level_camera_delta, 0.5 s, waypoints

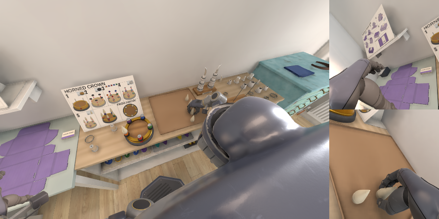R 210 664 496, 0 100 0, -80 0 60, 19, tips 15 31 124, 24 65 126, 6 65 125, -10 40 62, -21 39 57. L -485 432 22, -46 83 33, 67 56 -49, 96, tips 15 12 123, 21 -106 124, 4 -106 125, -13 -107 122, -28 -104 102. Base. Head -37 52. Camera 696, 0 78 62, 100 0 0

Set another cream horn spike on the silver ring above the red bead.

R485426491500492500485t502517495i498490497m500491498r500501495l500501496 L500500500 B500500500
